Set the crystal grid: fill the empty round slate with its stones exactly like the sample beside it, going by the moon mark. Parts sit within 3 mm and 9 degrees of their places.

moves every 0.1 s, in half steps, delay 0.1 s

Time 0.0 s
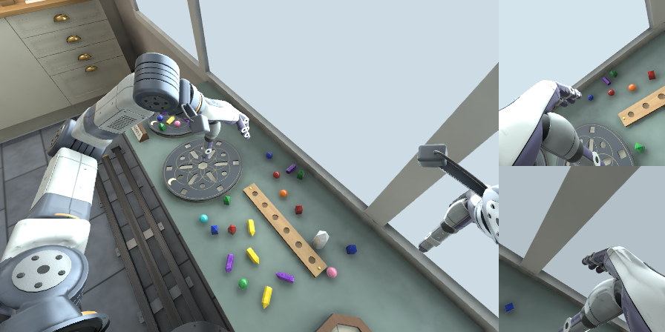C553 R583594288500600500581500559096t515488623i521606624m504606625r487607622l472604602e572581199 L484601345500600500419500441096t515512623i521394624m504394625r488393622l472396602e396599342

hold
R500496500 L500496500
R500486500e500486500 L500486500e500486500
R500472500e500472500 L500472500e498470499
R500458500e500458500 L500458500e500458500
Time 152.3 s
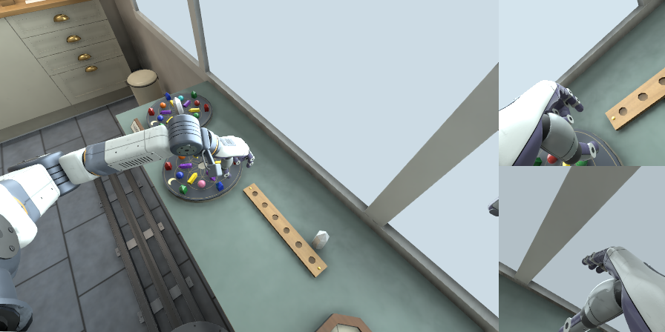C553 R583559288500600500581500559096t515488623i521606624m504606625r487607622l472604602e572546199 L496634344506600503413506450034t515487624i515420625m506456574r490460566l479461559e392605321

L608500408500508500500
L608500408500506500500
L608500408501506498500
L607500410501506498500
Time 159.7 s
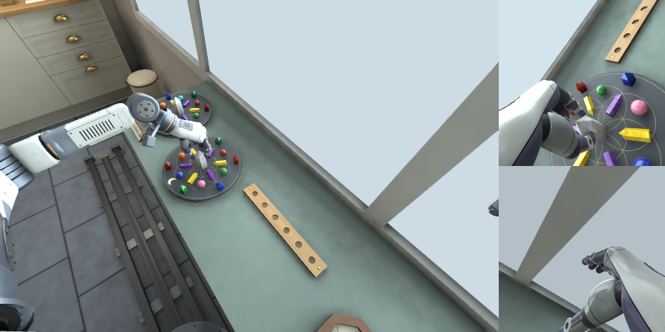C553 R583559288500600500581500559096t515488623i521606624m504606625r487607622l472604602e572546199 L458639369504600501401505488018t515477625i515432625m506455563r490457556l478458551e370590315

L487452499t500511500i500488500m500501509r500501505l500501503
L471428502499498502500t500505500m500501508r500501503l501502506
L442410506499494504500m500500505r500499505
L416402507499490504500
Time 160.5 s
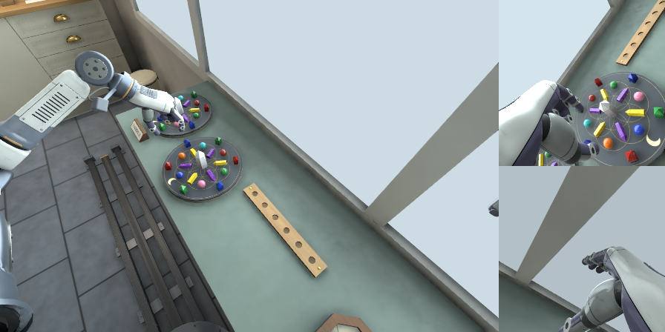C553 R583559288500600500581500559096t515488623i521606624m504606625r487607622l472604602e572546199 L435609370501600501402501481036t514489625i515419625m506457574r490459564l479461559e363588308

L478478502r500501501
L493492502
hold
hold
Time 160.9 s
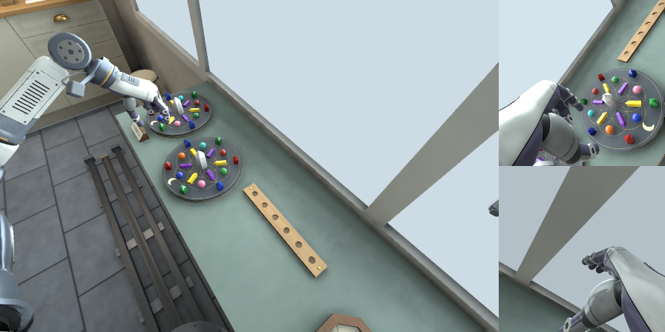C553 R583559288500600500581500559096t515488623i521606624m504606625r487607622l472604602e572546199 L431605371500600501402500480036t514489625i515419625m506457574r490460566l479461559e362587308

hold
hold
hold
hold
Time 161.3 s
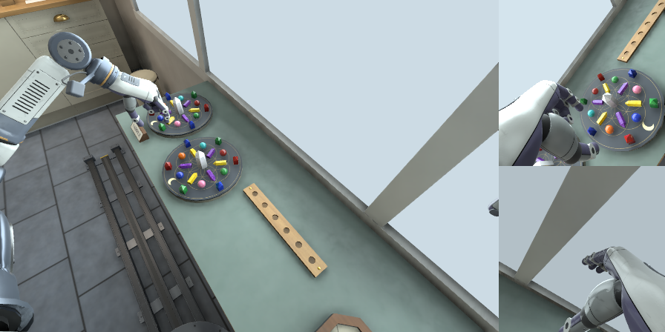C553 R583559288500600500581500559096t515488623i521606624m504606625r487607622l472604602e572546199 L431605371500600500402500480036t514489625i515419625m506457574r490460566l479461559e362587308

hold
hold
hold
hold
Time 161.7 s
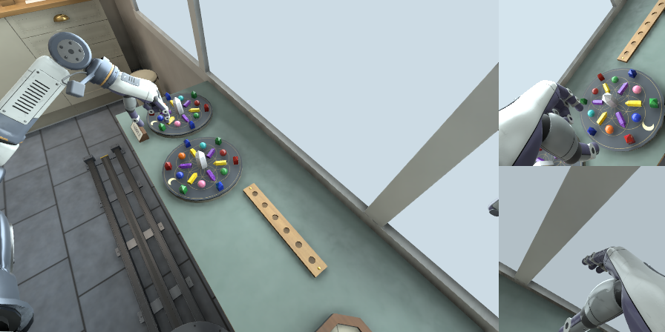C553 R583559288500600500581500559096t515488623i521606624m504606625r487607622l472604602e572546199 L431605371500600500402500480036t514489625i515419625m506457574r490460566l479461559e362587308

done
